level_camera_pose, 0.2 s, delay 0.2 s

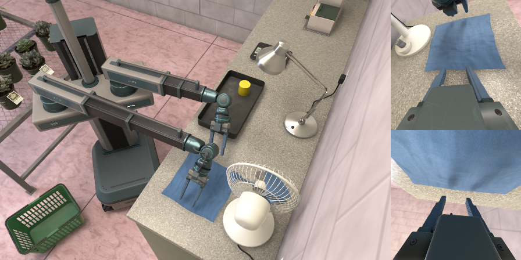R -69 1177 467, -41 72 -57, 84 5 -54, 50. L 62 1167 698, -17 68 -72, -90 19 39, 50. Camera 1225, -2 82 58, 100 3 0
R483794367459572443584505446050 L516792425483568428410519539050

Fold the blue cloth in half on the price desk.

R485797368468576443587499450050 L513797417468576443413500550050
